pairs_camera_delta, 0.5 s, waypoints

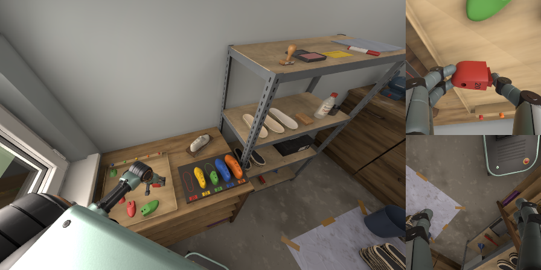R 308 559 493, 10 71 69, -87 -28 41, 126, tips 0 -75 146, 12 74 147, -12 74 147. L -267 272 815, 0 50 87, -100 0 0, 51, tips 0 34 145, 12 -35 147, -12 -33 146. Base. Camera 1680, 0 -70 -72

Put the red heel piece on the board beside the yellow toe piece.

R: rotation rx=+0.0 ry=+0.0 rz=+0.0 index index_x=+0 index_y=+0 index_z=+0 middle middle_x=+0 middle_y=+0 middle_z=+0 | L: position x=+118 y=-4 z=-1 rotation rx=-0.1 ry=+32.7 rz=+33.6 grip=-15 thumb thumb_x=+0 thumb_y=-21 thumb_z=-5 index index_x=+0 index_y=+17 index_z=-3 middle middle_x=+0 middle_y=+16 middle_z=-3 | base forward=+0 left=+0 turn_left=+0.0
